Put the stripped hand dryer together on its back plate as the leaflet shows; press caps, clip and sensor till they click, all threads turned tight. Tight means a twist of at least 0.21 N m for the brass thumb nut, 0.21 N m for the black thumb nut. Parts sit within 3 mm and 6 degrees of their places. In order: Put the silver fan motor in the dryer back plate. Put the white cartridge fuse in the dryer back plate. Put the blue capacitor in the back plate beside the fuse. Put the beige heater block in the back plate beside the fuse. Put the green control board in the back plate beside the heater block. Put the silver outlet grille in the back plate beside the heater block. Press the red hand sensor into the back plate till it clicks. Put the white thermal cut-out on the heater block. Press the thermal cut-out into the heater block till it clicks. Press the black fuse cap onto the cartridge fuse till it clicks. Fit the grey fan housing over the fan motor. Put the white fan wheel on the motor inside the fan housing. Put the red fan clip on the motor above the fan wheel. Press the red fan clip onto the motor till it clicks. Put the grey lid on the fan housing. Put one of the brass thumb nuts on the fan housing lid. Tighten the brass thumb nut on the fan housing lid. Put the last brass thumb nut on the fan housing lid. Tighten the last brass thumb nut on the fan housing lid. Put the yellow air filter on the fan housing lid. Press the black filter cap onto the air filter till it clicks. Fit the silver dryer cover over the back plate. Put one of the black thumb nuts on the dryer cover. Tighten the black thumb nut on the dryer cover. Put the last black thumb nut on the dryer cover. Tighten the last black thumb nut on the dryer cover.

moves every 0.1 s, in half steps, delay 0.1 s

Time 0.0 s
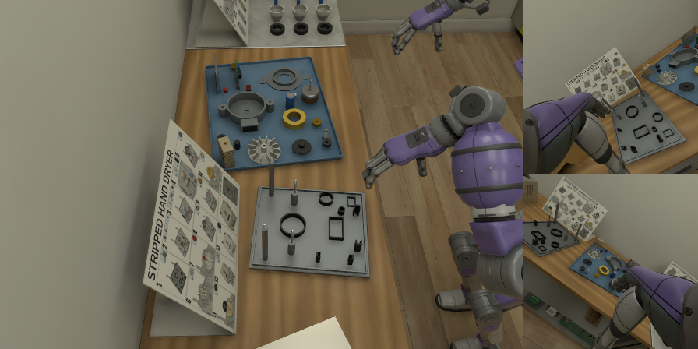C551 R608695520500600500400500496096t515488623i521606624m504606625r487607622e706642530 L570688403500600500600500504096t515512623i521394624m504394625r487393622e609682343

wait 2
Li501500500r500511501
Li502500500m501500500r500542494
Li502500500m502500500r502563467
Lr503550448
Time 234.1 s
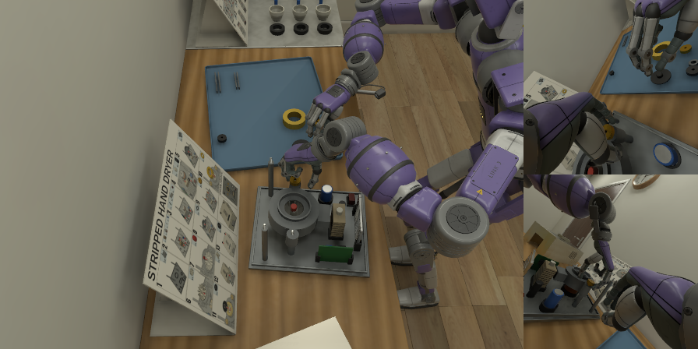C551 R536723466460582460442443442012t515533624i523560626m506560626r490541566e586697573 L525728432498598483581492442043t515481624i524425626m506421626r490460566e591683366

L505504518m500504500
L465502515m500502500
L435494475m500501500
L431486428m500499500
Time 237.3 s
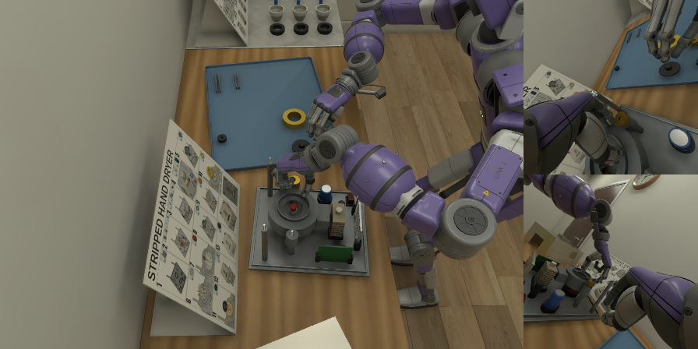C551 R536723465460582460442443442012t515533624i523560626m506560626r490541566e586698573 L520726422498599483581491442040t515480624i524425626m506425625r490460566e592682364

L525512558
L540514562
L547510541i501506499
L542506525m501504499e503498498
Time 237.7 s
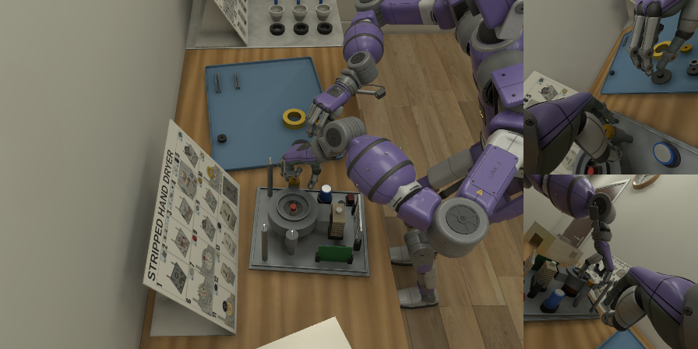C551 R536723466460582460442443442012t515533624i523560626m506560626r490541566e586698573 L525728432498599483581492442044t515481625i524425626m506420626r490460566e591684366

L506506520i499500500m500505499
L466504517i500499500m500503499
L435496475m500501500
L431484428
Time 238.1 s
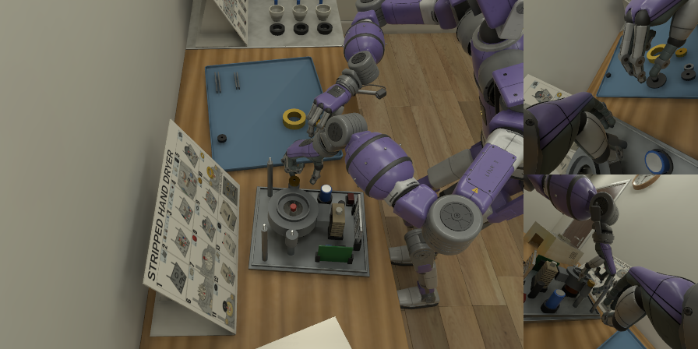C551 R536723466460582460442443442012t515533624i523560626m506560626r490541566e586697573 L524729435499598483581491442041t515481625i524426625m506426625r490460566e589684368

L472484418m500499500
L509488440
L528502492
L523508533
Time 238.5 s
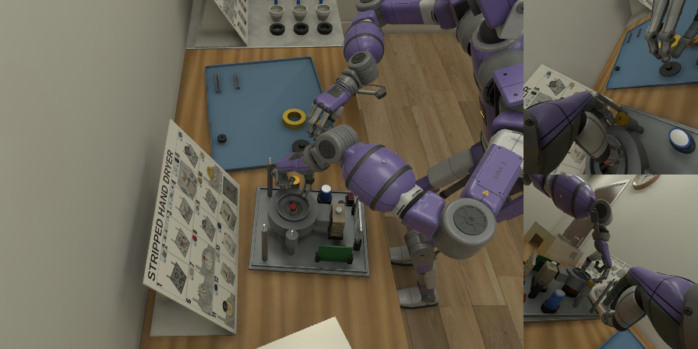C551 R536723465460582460442443442012t515533624i523560626m506560626r490541566e586697573 L520726422498599483581491442040t516480625i524425625m507425625r490460566e592682364

L526512557
L540514562
L547510544i501507500e497502502
L542506525i500502501m500505500
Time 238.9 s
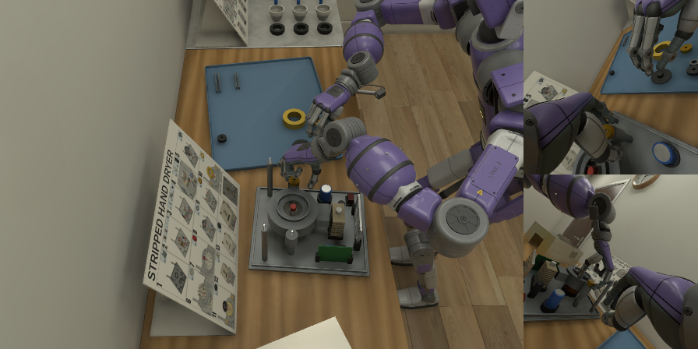C551 R536723466460582460442443442012t515533624i523560626m506560626r490541566e586697573 L525728432498598483581492442044t515481625i524424625m506420626r490460566e591684366

L506504520i500500501m500505500
L468504520i500499500
L451498498m500500499
L459492469m500499500
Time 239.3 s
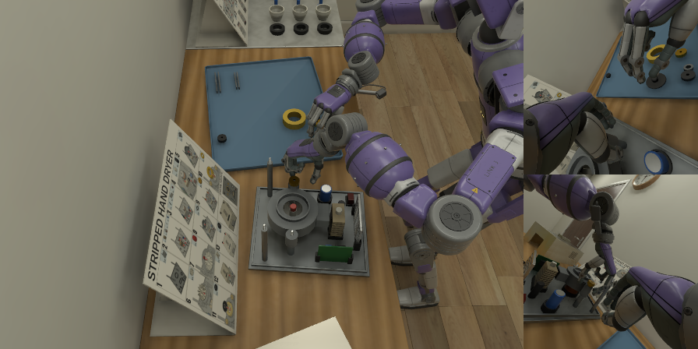C551 R536723466460582460442443442012t515533624i523560626m506560626r490541566e586697573 L524729436499598483581491442041t515481625i524425626m506426625r490460566e588684368

L477492467
L492498484
hold
hold
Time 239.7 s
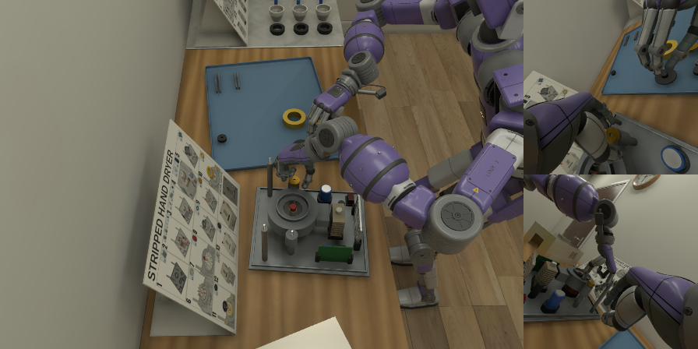C551 R536723465460582460442443442012t515533624i523560626m506560626r490541566e586697573 L520728431499599483581491442041t515481625i524425626m506425625r490460566e588683368

hold
hold
L482496476
L468492454
L486490445
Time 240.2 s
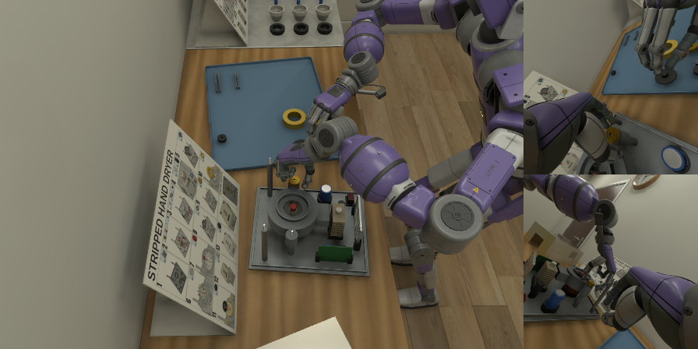C551 R536723466460582460442443442012t515533624i523560626m506560626r490541566e586697573 L520728430499599483581491442041t515481625i524425626m507426625r490460566e588683368

L519494462
L528500492t493503500
L523506528
L524512553t499501500
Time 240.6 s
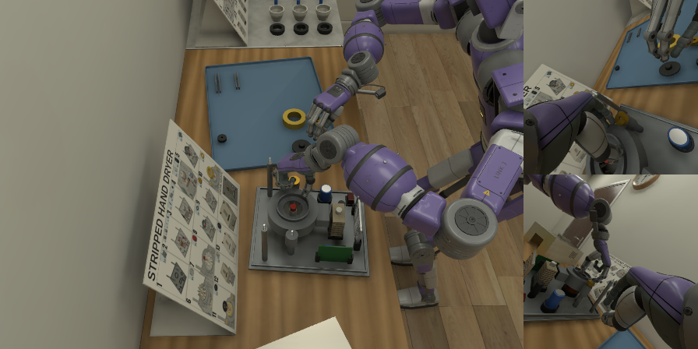C551 R536723466460582460442443442012t515533624i523560626m506560626r490541566e586697573 L520726422498599483581492442040t516480625i524425626m506425625r490460566e593682364

L537514562i502502500e486504511
L546510542i502506500e497500502
L543506527
L506504520i500501500m500505499
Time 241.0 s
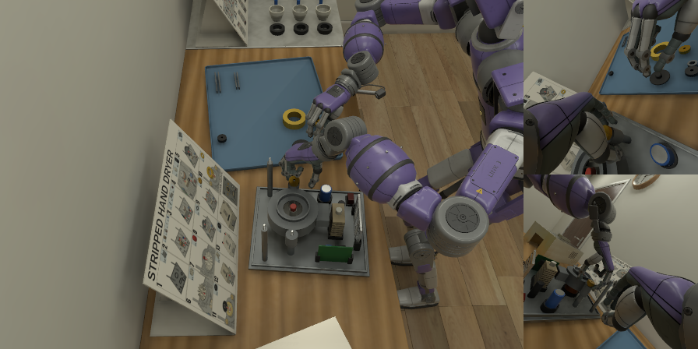C551 R536723466460582460442443442012t515533624i523560626m506560626r490541566e586697573 L526728432498598483581491442043t515481625i524425626m506421626r490460566e590683366

L467504519503500498500t500497500i499504500
L452498492519500497500t500498500i499502500
L459492462534500497500t501491498i499506499m500504499r500500499
L479492459528500499500t500498500i500501500m500502500r500500501
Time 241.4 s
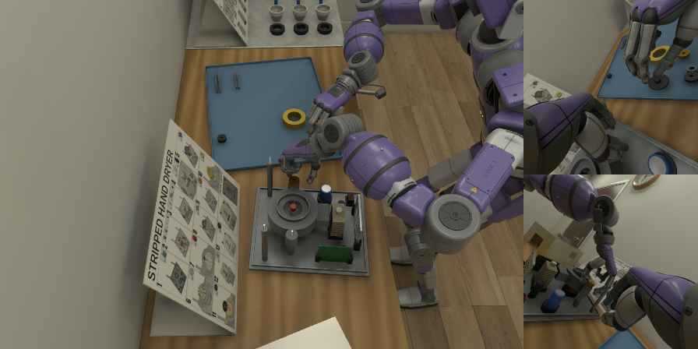C551 R536723466460582460442443442012t515533624i523560626m506560626r490541566e586697573 L523729435500599488581493442037t515479625i524428626m506426625r490460566e589684368

Lt500496500i500503500m500502500r500499500
Lt500490498i500505499m500505499r500500498
Lt500502500i500499500m500501500r500501500
Lr500500501
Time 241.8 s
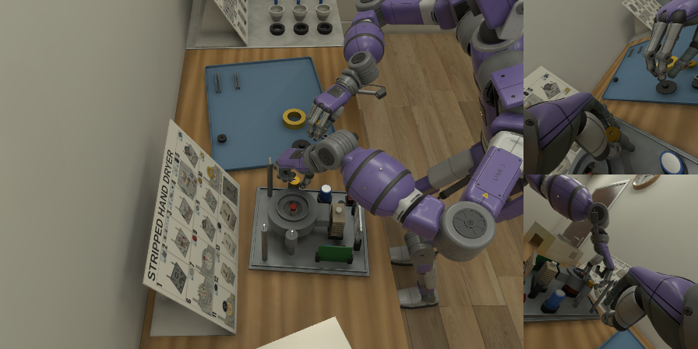C551 R536723466460582460442443442012t515533624i523560626m506560626r490541566e586697573 L520728430500600500581500441027t515473624i523432625m506429625r490459565e593684364

Lt500506501r500500501
hold
Lt500501500
hold
L499500498
Lt500497500i500503500m500502500
Lt500491500i500509500m500508500
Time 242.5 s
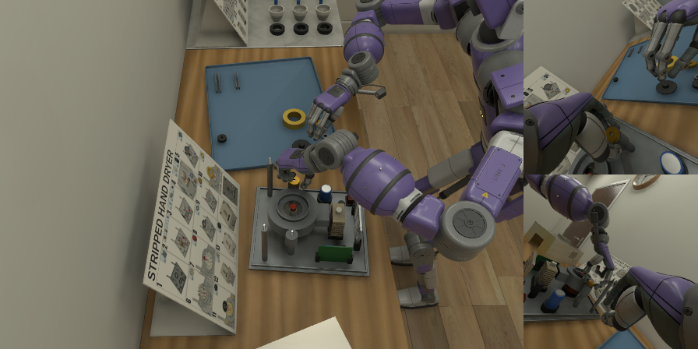C551 R536723466460582460442443442012t515533624i523560626m506560626r490541566e586698573 L520728430500600500581500441033t515478624i524429626m506429625r490460566e593684364

Lt500493500i500506500m500506500
L500498500t501491498i500505499m500504499r500500499
Lt502480493i498510496m500508496r500500497
Lt503469487i498516494m499514494
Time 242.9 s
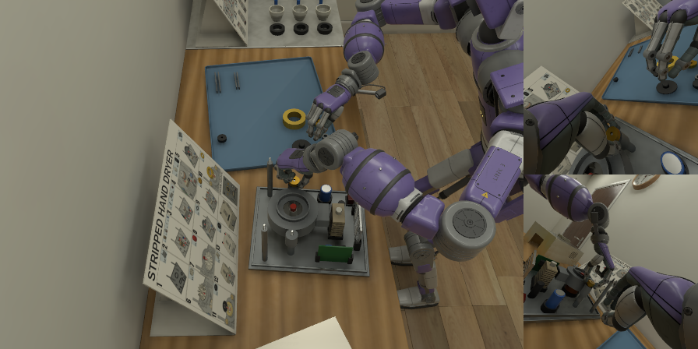C551 R536723466460582460442443442012t515533624i523560626m506560626r490541566e586698573 L520728430500600500581500441022t515472624i524435626m506434625r490460566e593684364

L500498500500502500500t503468486i497517493m499515493r500500497
L498498501500514500500t503468486i497519493m499516493r500500497
L497498499500528500500
L497498499500546500500t502468486r500500497
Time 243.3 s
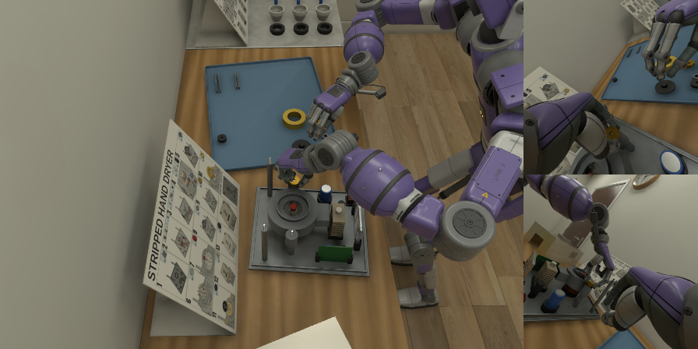C551 R536723466460582460442443442012t515533624i523560626m506560626r490541566e586697573 L520728430500600500579499438018t516469624i523436625m505436624r490460562e593684364

L499498498500562500500m500515494
L499498498500568500500r500499497
L500498500503568501500
L500498500503556501500
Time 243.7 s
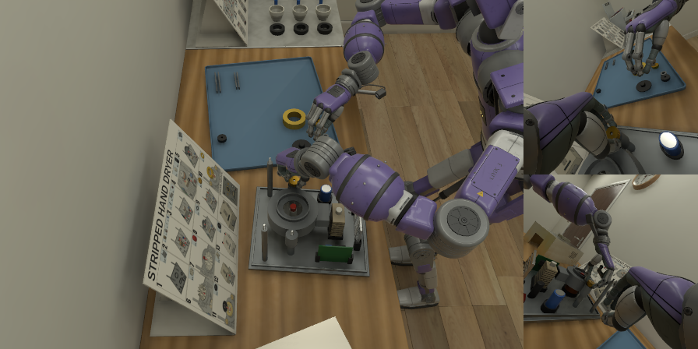C551 R536723466460582460442443442012t515533624i523560626m506560626r490541566e586697573 L520728430500600499550499413018t518469624i523435625m505437624r490460559e590685367

L501498502500542500500t499471488i499518494m500511495r500499498
L503498501500524500500t500468486i498520493m500512494
Lt499468486r500499499
Lr500499500
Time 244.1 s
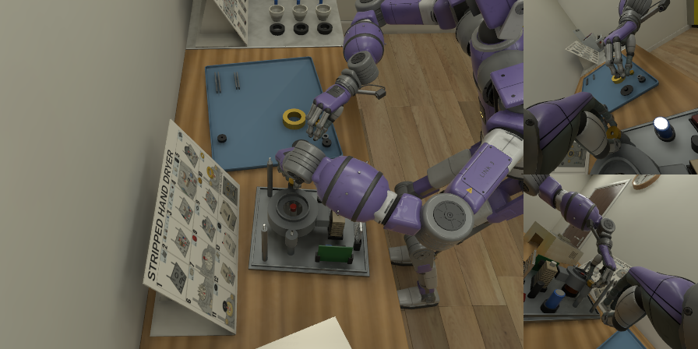C551 R536723466460582460442443442012t515533624i523560626m506560626r490541566e586697573 L519728430500600500523500403018t517469624i524435625m505438624r490458556e586686371

hold
L503498501497502499500
L503498501497514499500
L501498502500528500500e482494516
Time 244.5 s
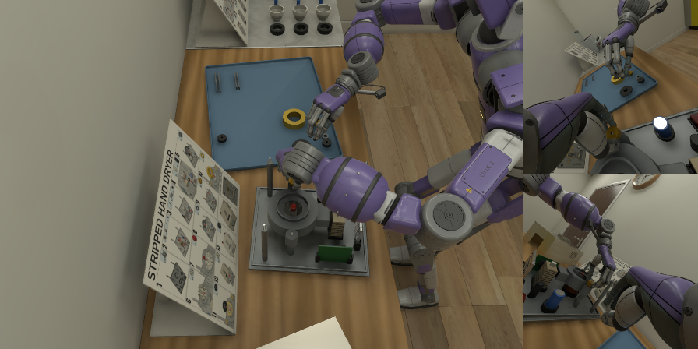C551 R536723466460582460442443442012t515533624i523560626m506560626r490541566e586697573 L519728430500600501521501402017t515468624i523435625m505438624r490457556e586686371

L501498502500544500500
L503498501500558500500
L503498501498566501500
L503498501497566499500
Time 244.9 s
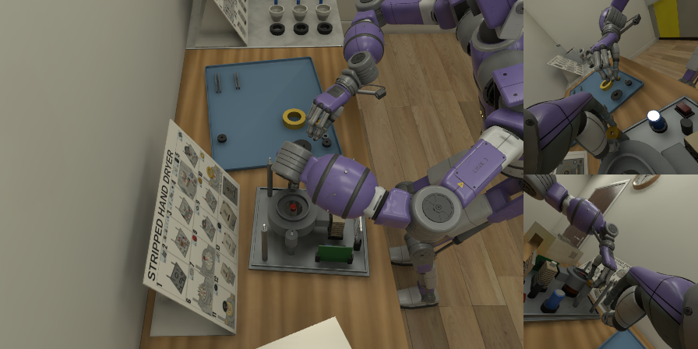C551 R536723466460582460442443442012t515533624i523560626m506560626r490541566e586697573 L519728430500600501493501400017t515468624i522434626m505438624r490457556e580686376

L503498501499554498500
L503498501499542498500
L504498500498522501500t498469486i499521492m501510495
hold
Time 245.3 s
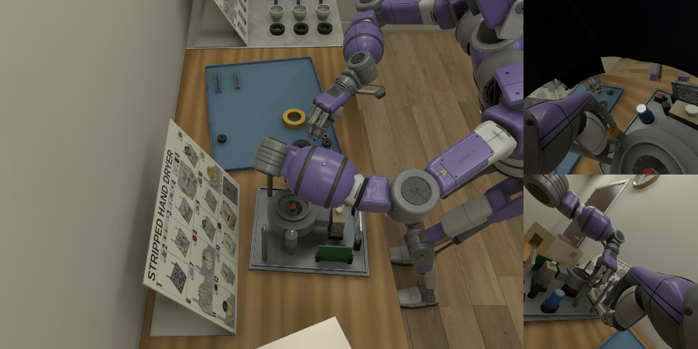C551 R536723466460582460442443442012t515533624i523560626m506560626r490541566e586697573 L519728430500600501457501410017t517469624i522434626m505439624r490457556e573685386

hold
L505498497499508498500
L505498497499514498500
L505498497499522498500t497468485
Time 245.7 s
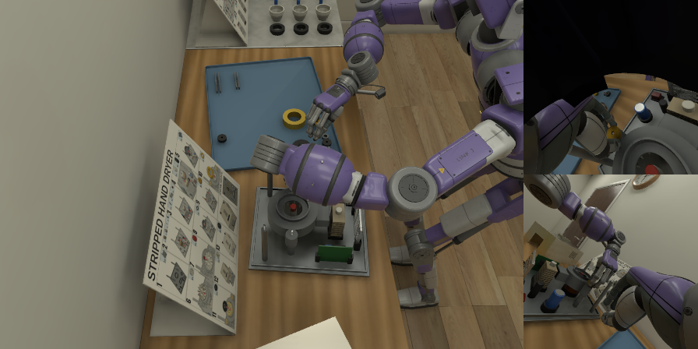C551 R536723466460582460442443442012t515533624i523560626m506560626r490541566e586697573 L519728431500600501453500412017t517469624i524434626m506439624r490457556e572684387

L505498497497526499500
L505498497497526499500
L505498497497520499500
hold
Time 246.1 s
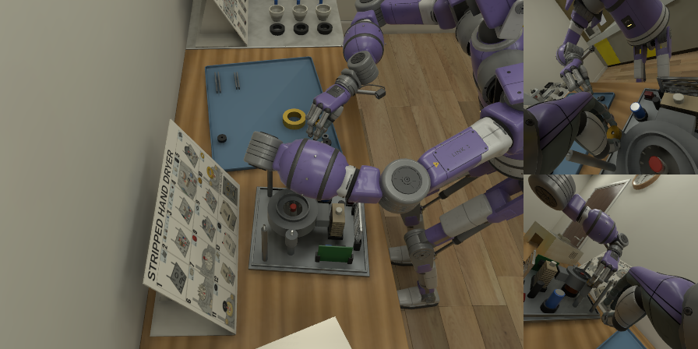C551 R536723466460582460442443442012t515533624i523560626m506560626r490541566e586697573 L519728431500600501440500420017t516469624i524434626m506439624r490457556e570683391

hold
Lt496468486m500509496
hold
L505498497500504500500
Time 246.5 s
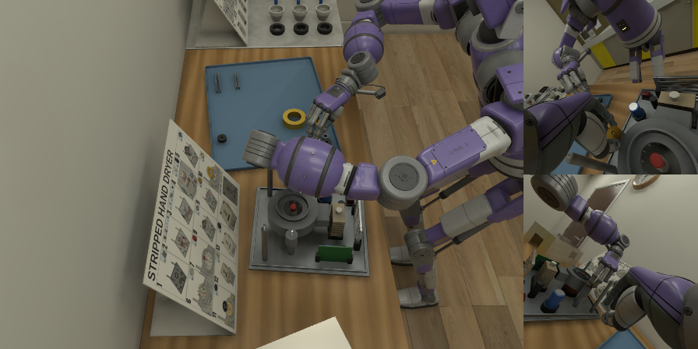C551 R536723466460582460442443442012t515533624i523560626m506560626r490541566e586697573 L519728431500600500437500423017t516469624i524434626m506439624r490457556e569683392

L505498497500508500500
L505498497497514499500
L505498497497522499500
L505498497497526499500e487486520
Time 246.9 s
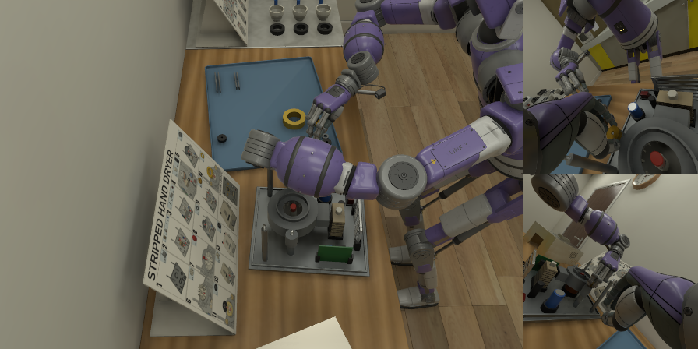C551 R536723466460582460442443442012t515533624i523560626m506560626r490541566e586697573 L519728431500600501433500425017t515469624i524434626m505439624r490457556e568683393

L503498498500524500500
L503498498500520500500
Lt496469486i496519493
L505500497497506499500
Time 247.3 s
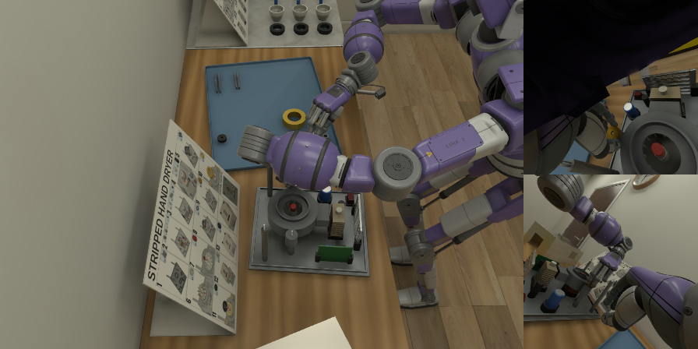C551 R536723466460582460442443442012t515533624i523560626m506560626r490541566e586697573 L519728431500600501423501436017t516469624i525435625m505439624r490457556e566681397

hold
hold
Lt497483494i499510497m501505498
Lt501500500i501500500m500501500
Lt500501500i500499500m500499500
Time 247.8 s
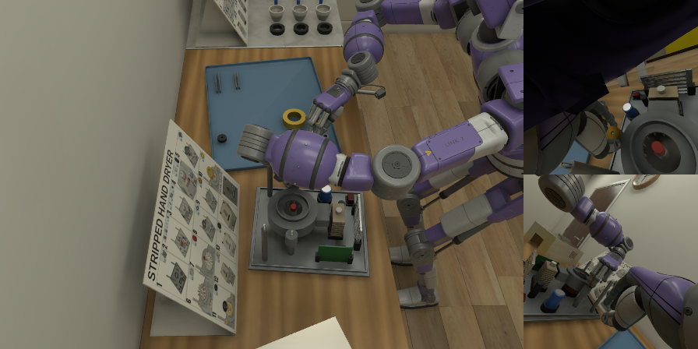C551 R536723466460582460442443442012t515533624i523560626m506560626r490541566e586697573 L519728431500600501422500438018t517469624i524435625m505439624r490457556e566681397

Lt499501500i499498500m500498500
L502500496t499501500i499498500m500497500
Lt499501500i500497500m500497500
Lt499508500i500492500m501491500r500501504
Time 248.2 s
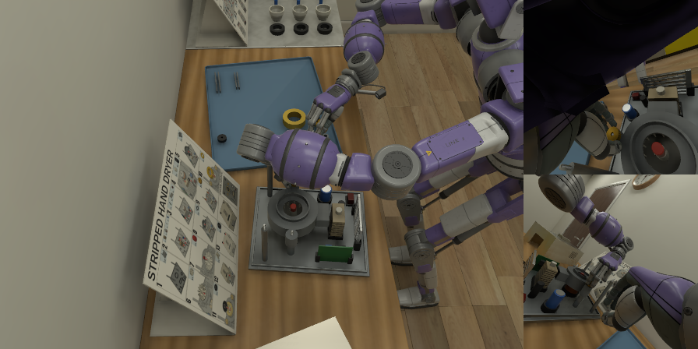C551 R536723466460582460442443442012t515533624i523560626m506560626r490541566e586697573 L519728431500600501421500438024t517472624i524432625m504435625r490457556e566681397

Lt498508500i500494500m501490500r500502506
Lt499506500i500497500m502492500r500502507
Lt499502500m501498500r500501505
R502500511503500498500t500498501i500502500m500502500 L500490500500498500500i500501500r500501504
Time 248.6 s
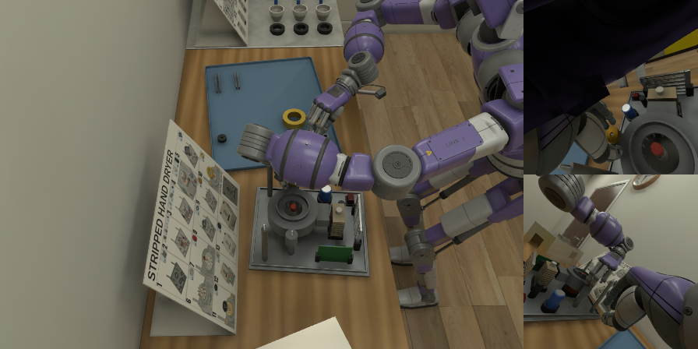C551 R536723466460582460442443442012t515533624i523560626m506560626r490541566e586697573 L519728430500600500421500438039t515480624i524426625m506426625r490459562e566681397

R502502529509498492500 L499472498502492499500
R505502549516496485500t500496500i500504500m500504500 L500464496506478498500t500498500m500499501
R505504561520496480500 L500474493511460495500t500493499i500503499m500501500
R507506567522496479500t500496500i500504500m500503500 L499484491515446493500t500498500i500503500m500502500
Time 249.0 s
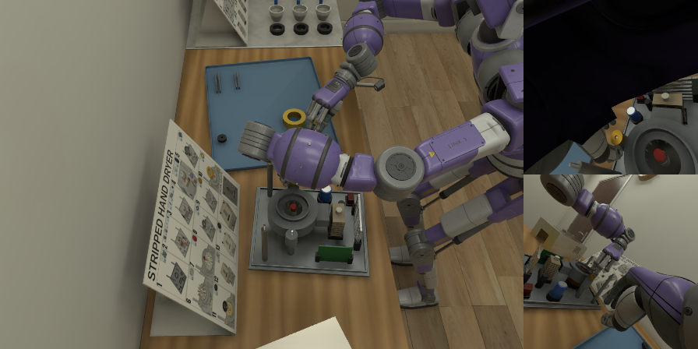C551 R537724473466588466439452437018t515530625i523563626m506564626r490541566e587692577 L519723430501600503428502430038t515479624i524427625m506426625r490460566e567680395

R507508567522494479500t500497500i500503500m500503500 L499488491517442494500t500496499m500503499
R506510569522494479500t500496500i500504500m500504500 L499486491517440494500t501488497i499506499m500506498r500499498e544516434
R506512565522496479500t500496500i500504500m500504500e514440522 L499488491517442494500t500499500i500501500m500503500r500499500e548512437
R507516567524496478500m500503500 L499488491518442495500t500496500i500503500m500502500
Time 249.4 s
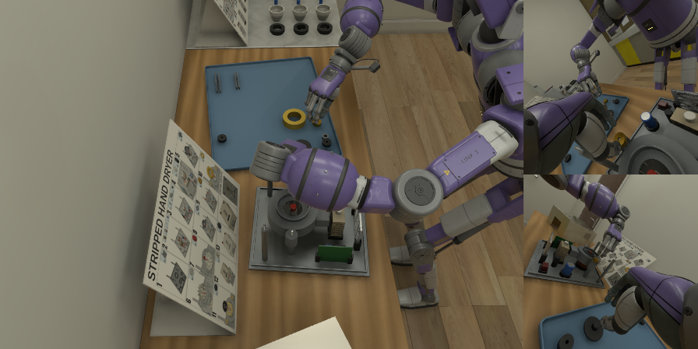C551 R539726487480596479436471429026t515526624i523567626m506568626r490541566e590679584 L519720429502599514462514409023t516470623i523432625m506431624r490460565e574683384

R507518567524496478500t500496500i500504500m500504500 L502488492519442497500t499505502i500499501m500499502
R507528564522496479500t500496500 L502490492518442498500t500501501i500501500m500500501
R506536562522496479500t500495500i500504500m500504500 L502490492517442501500t500494499i500504499m500504499r500500499
R505544549518496484500t500497500 L502490492518442503500t500499500i500502500m500502500r500501501
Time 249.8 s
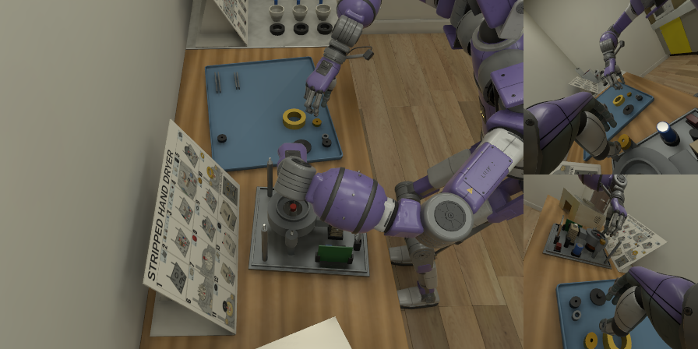C551 R541731501495600494435492424035t515522624i523572626m506572626r490541566e593670587 L519717428495596526502526403026t515472624i524433625m506431625r490459566e585686371

R502548525 L503492493518442505500t500497500i500501500m500502500r500501500e573492444
R500542507 L503492493518440505500t501492498i499504499m500504499r500500498e576486447
R500520500 L505494492516442506500t500502500i500499500m500501500r500499500
L503494493515442509500t500495499i500503500m500503499r500499500
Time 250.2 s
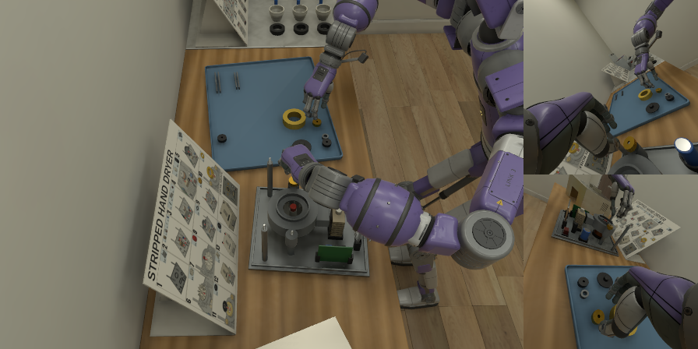C551 R542739506500600500436500423040t515520624i523574626m506574626r490541566e594672587 L519715426480593532539537416014t516465623i523437624m506435624r490460564e600685360

R500500500 L504496495514446510500t499504502i501499501m500500501r500500502
L503496498514450510500t500501500
L503496498513458509500t501492498i499505499m500505499r500500499
L503496501510464508500t500500501i500502500m500503500r500501500
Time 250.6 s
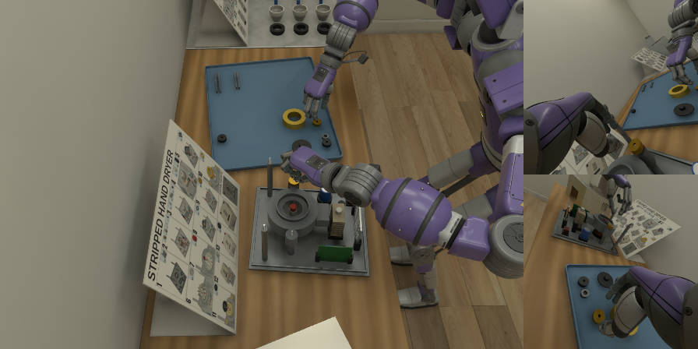C551 R542739506500600500436500423040t515520624i523574626m506574626r490541566e594672587 L519715425464589530562546436017t515468624i524436625m506436625r490459566e611681354

L503498501509466506500t500497499i500502499m500502499r500500499e519528500
L503496501510458508500t499504502i500499501m500500501r500500501e518560510
L501496497511452510500t500497499i500502500m500502500
L498494494508462509500t501489496i499506498m500505498r500500498
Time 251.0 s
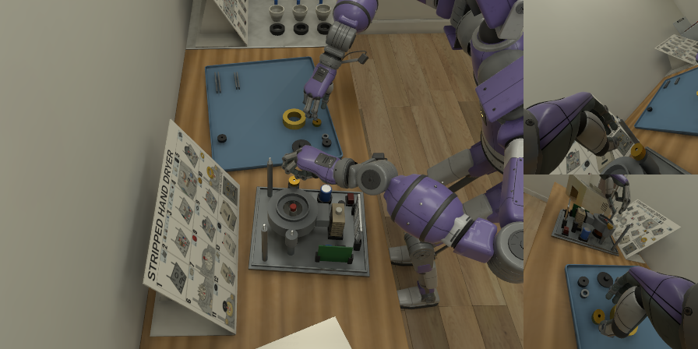C551 R542739506500600500436500423040t515520624i523574626m506574626r490541566e594672587 L519714425451584524575554461012t515465624i523439625m506439625r490460566e616686354

Lt500502500i500501500m500501500r500501500
L499498498501496502500m500499501r500500501
hold
hold
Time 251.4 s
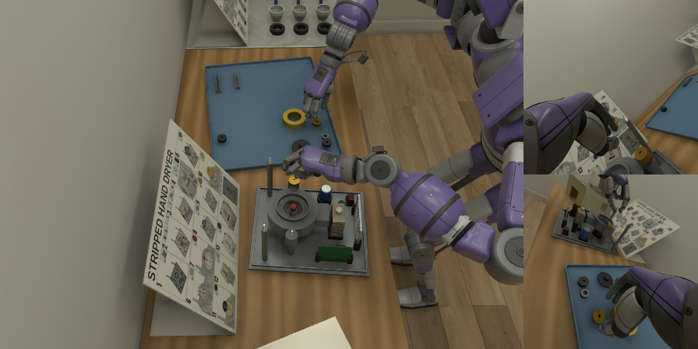C551 R542739506500600500436500423040t515520624i523574626m506574626r490541566e594672587 L519713425446582520577558472010t515465624i523441625m506441625r490460566e617692355

hold
R500516500
R500532500
R502542499e490510492
R502538499e493512493
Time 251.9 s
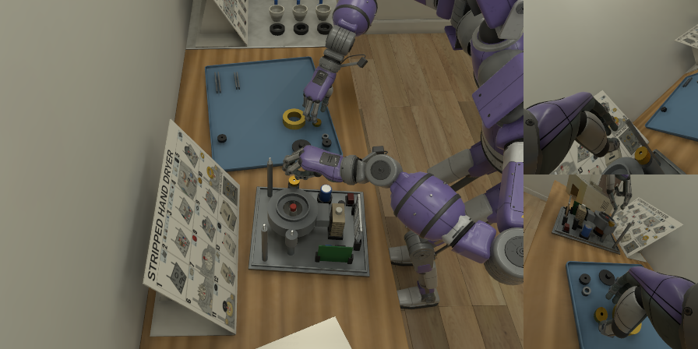C551 R542744506500600500436500423040t515520624i523574626m506574626r490541566e593673587 L519713424446582520577558472012t515467624i523440625m506440625r490460566e617692355

R499534498e494514494
R500532500
R501522502
hold
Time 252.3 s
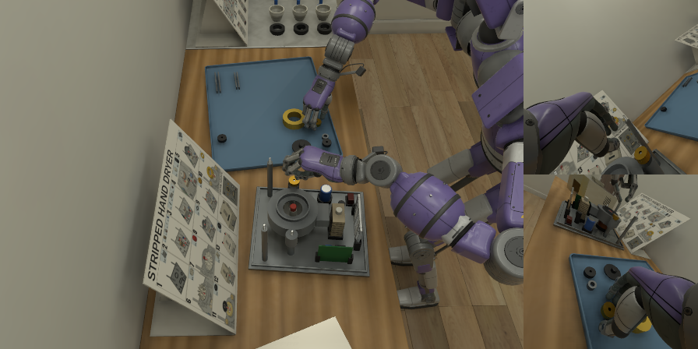C551 R542750506500600500436500423040t515520624i523574626m506574626r490541566e592676586 L519713424446582520577557472012t515467624i523440625m506440625r490460566e617692355

hold
Rt500504500i500496500m500497500
Rt500509500i500490500m500491500
Rt500504500i500496500m500496500
Rt501506499i500496499m500497499r500500499
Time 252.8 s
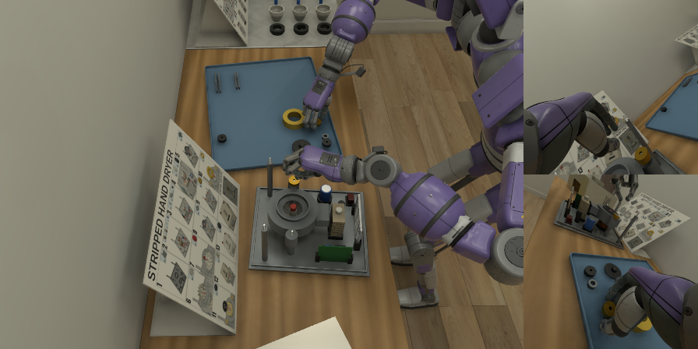C551 R542751506500600500436500423032t515523625i523570626m506571626r490541566e592676586 L519713424446582520577558472012t515467624i523440625m506440625r490460566e617692355

Rt500501500i500496500m500497500r500500501
Rt500504500i500494500m500495500
Rm500495500r500500501
Rt500501499i500498499m500499499
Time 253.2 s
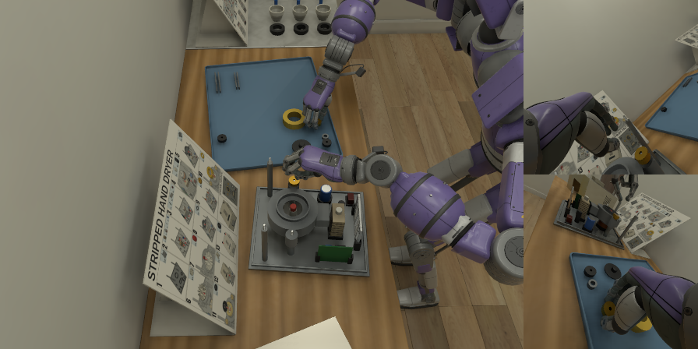C551 R542751506500600500436500423023t515527624i524565626m506566626r490541566e592676586 L519713424446582520577557472012t515467624i523440625m506440625r490460566e617692355

Rt501505499i500497499m500498499r500500499
Rt501510497i499495498m500497498r500500497
Rt501512497i499494498m500496498
Rm500495498r500500497
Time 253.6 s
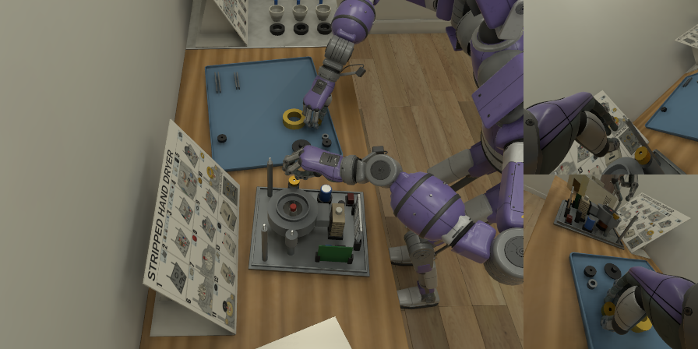C551 R542751506500600500436500423022t515528624i524563626m506565625r490541566e592676586 L519713424446582520577557472012t515467624i523440625m506440625r490460566e617692355

Rr500500497
hold
Rr500500497
R499496498
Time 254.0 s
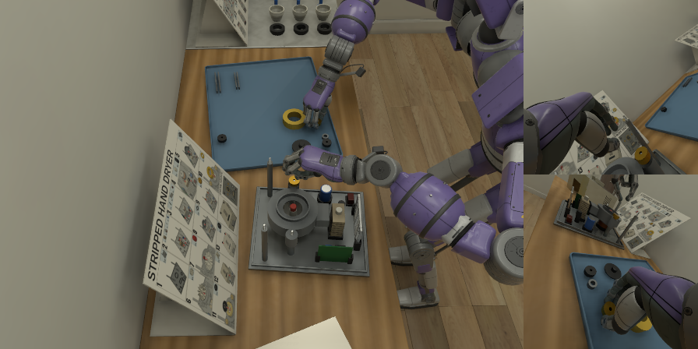C551 R542751506500600500436500423020t515529624i524563625m506565625r490541561e592676586 L519713424446582520577557472012t515467624i523440625m506440625r490460566e617692355

R499472498r500501497
R497442492
R489412467500498500500
R479398437499496498500r500501498
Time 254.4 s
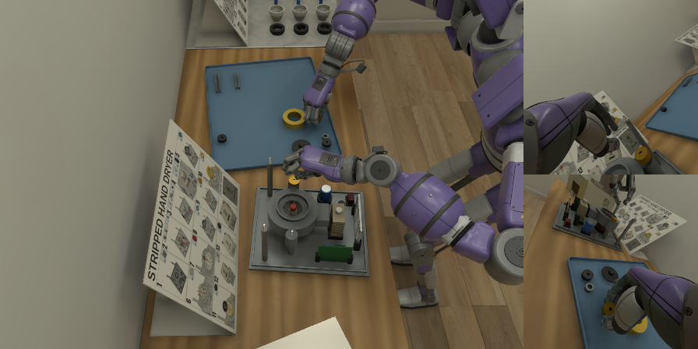C551 R541745506500600500436500423020t515529624i524563625m506564625r490541558e592674586 L519713425446582520577557472012t515467624i523440625m506440625r490460566e617692355

R471394414499494498500e437450450
R468398402499494498500
R466416394499494498500
R463432389499494498500
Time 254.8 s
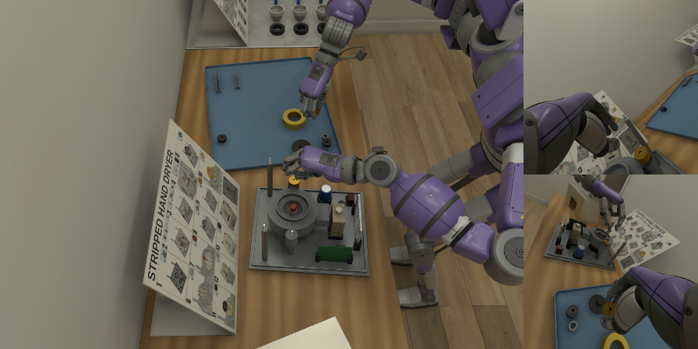C551 R536725490501600499439500421020t515529624i524563625m506564625r490542556e581665577 L519713424446582520577557472012t515467624i523440625m506440625r490460566e617693355

R469458406499494498500
R476472428e463482438
R488488463498498501500
R495494484
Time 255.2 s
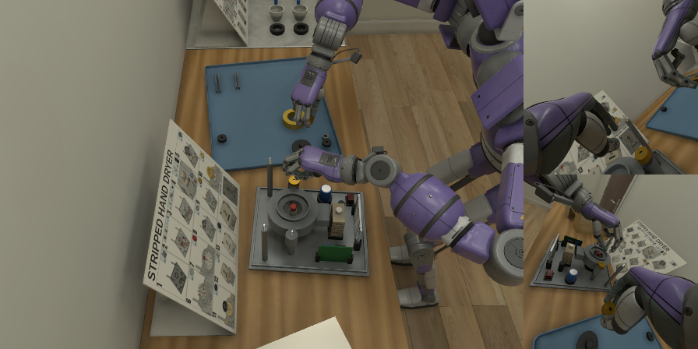C551 R530715471502600499442501419020t515529624i524563625m506564625r490542556e570661561 L519713424446582520577557472012t515467624i523440625m506440625r490460566e617692355

hold
hold
hold
B500502500
B501505500
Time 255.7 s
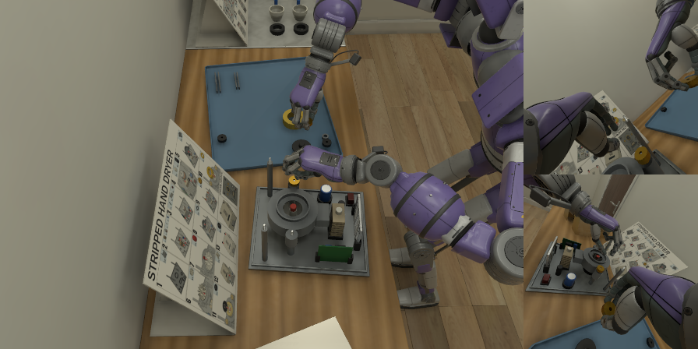C551 R530714469502600498442500418020t515529624i524563625m506564625r490542556e569660560 L519713425446582520577557472012t515467624i523440625m506440625r490460566e617692355

R500500500 B502510500
B503515500
B503519501
B504522501
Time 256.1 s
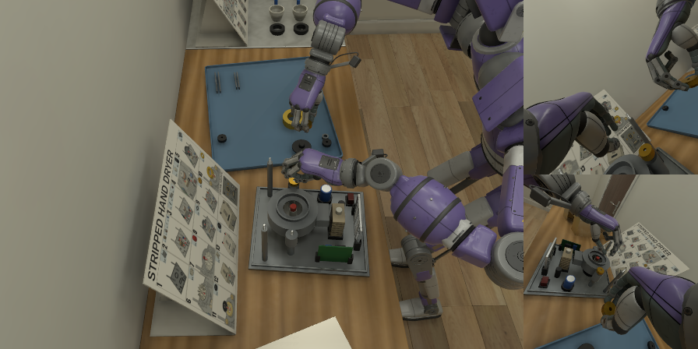C551 R529714466502600498442500418020t515529624i524563625m506564625r490542556e568660556 L518713421446582520577557472012t515467624i523440625m506440625r490460566e617692352

B504526501
B505530500
B505532501
B506534501
